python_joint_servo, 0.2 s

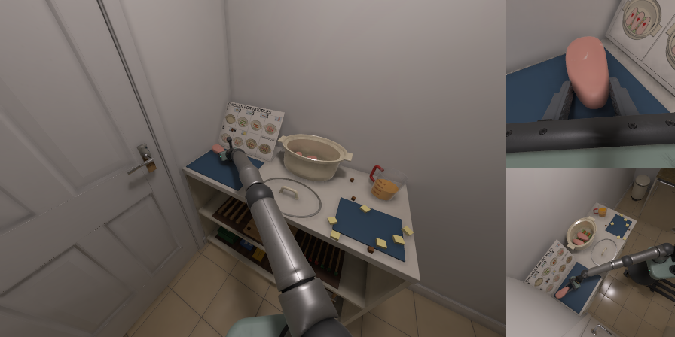R joints -14 79 -8 26 67 20 114, 939 254 29, 80 45 -41, 49 -87 0, 48. Torso joints 440. Base. Head -5 38. Camera 18 142 614, 78 -7 -62, -9 -100 0
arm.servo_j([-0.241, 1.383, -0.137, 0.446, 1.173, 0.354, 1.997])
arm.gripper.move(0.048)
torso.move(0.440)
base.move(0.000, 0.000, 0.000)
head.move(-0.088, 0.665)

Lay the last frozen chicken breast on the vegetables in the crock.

arm.servo_j([-0.215, 1.321, -0.032, 0.572, 1.229, 0.318, 1.828])
arm.gripper.move(0.038)
head.move(-0.086, 0.662)
